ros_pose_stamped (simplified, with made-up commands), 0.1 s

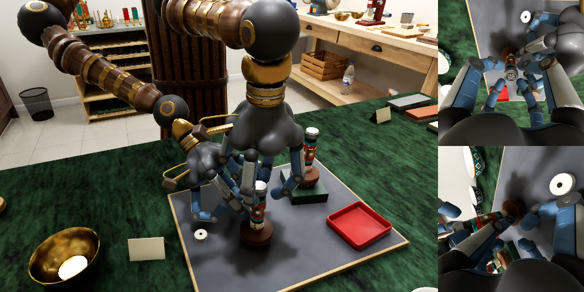R 826 221 66, 53 58 -62, -80 11 -59, 14, tips 0 0 179, 35 0 132, 0 34 132, -34 0 132. L 849 246 164, 0 0 -100, -40 -92 0, 46, tips 0 32 179, 33 0 179, 0 -33 179, -32 0 178. Base. Camera 1256 190 527, -83 -4 -55, -2 100 -3
right_pose: {position: {x: 0.8262, y: 0.2214, z: 0.0656}, orientation: {x: -0.668, y: 0.602, z: -0.001, w: 0.437}}
right_gripper: {position: 0.0143}
right_thumb: {thumb_x: 0.0000, thumb_y: 0.0004, thumb_z: 0.1785}
right_index: {index_x: 0.0345, index_y: 0.0004, index_z: 0.1322}
right_middle: {middle_x: 0.0000, middle_y: 0.0343, middle_z: 0.1325}
right_ring: {ring_x: -0.0344, ring_y: 0.0001, ring_z: 0.1318}
left_pose: {position: {x: 0.8485, y: 0.2464, z: 0.1643}, orientation: {x: 0.979, y: -0.203, z: 0.002, w: 0.000}}
left_gripper: {position: 0.0455}
left_thumb: {thumb_x: 0.0000, thumb_y: 0.0323, thumb_z: 0.1788}
left_index: {index_x: 0.0333, index_y: -0.0003, index_z: 0.1789}
left_middle: {middle_x: 0.0000, middle_y: -0.0328, middle_z: 0.1789}
left_ring: {ring_x: -0.0325, ring_y: 0.0001, ring_z: 0.1785}
base: {forward: 0.0000, left: 0.0000, turn_left: 0.000}

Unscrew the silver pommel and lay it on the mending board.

right_pose: {position: {x: 0.8259, y: 0.2214, z: 0.0653}, orientation: {x: -0.668, y: 0.602, z: -0.001, w: 0.437}}
right_gripper: {position: 0.0141}
right_thumb: {thumb_x: 0.0000, thumb_y: 0.0003, thumb_z: 0.1784}
right_index: {index_x: 0.0346, index_y: 0.0004, index_z: 0.1321}
right_middle: {middle_x: 0.0000, middle_y: 0.0344, middle_z: 0.1324}
right_ring: {ring_x: -0.0344, ring_y: 0.0001, ring_z: 0.1317}
left_pose: {position: {x: 0.8486, y: 0.2458, z: 0.1643}, orientation: {x: 0.919, y: -0.394, z: 0.002, w: 0.001}}
left_gripper: {position: 0.0454}
left_thumb: {thumb_x: 0.0000, thumb_y: 0.0320, thumb_z: 0.1782}
left_index: {index_x: 0.0330, index_y: -0.0005, index_z: 0.1781}
left_middle: {middle_x: 0.0000, middle_y: -0.0327, middle_z: 0.1789}
left_ring: {ring_x: -0.0322, ring_y: 0.0004, ring_z: 0.1778}
